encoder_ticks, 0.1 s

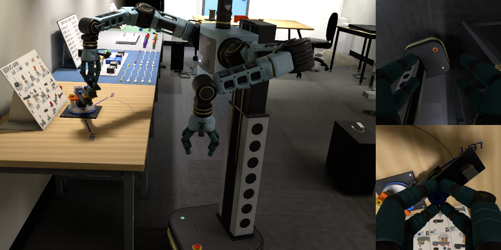R joints 111 19 -117 64 -64 82 157, 583 -134 221, 0 0 -100, 49 87 0, 0, tips 19 -7 129, 19 9 130, -19 10 131, -19 -5 129. L joints 53 115 -69 122 -74 72 -14, 283 440 135, -6 -16 -98, 94 -35 0, 54, tips 19 35 131, 19 -35 131, -19 -35 131, -19 35 131. Torso joints 701. Base. Camera 691 1514 674, -30 -88 -37, -95 30 6
3307,2266,720,2771,1323,2978,3837,0,19,-7,129,19,9,130,-19,10,131,-19,-5,129,2646,3351,1262,3441,1202,2872,1892,54,19,35,131,19,-35,131,-19,-35,131,-19,35,131,701,0,0,2048

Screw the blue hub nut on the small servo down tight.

3286,2273,754,2763,1294,2995,3503,13,19,-15,131,19,14,131,-19,14,131,-19,-15,131,2645,3350,1263,3441,1202,2873,1894,54,19,35,131,19,-35,132,-19,-35,132,-19,35,131,701,0,0,2048
